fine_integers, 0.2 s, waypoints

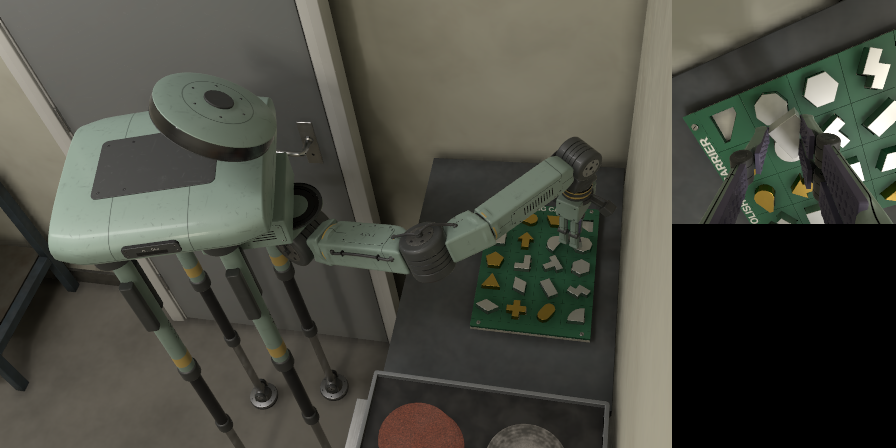R 831 -32 76, -1 0 -100, -61 -80 0, 30. Base. Camera 557 -1157 1578, -14 63 -76, 98 -2 -19
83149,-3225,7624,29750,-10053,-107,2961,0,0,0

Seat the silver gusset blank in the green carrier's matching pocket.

86095,996,6790,28762,-12720,8,2443,-8,-9,0
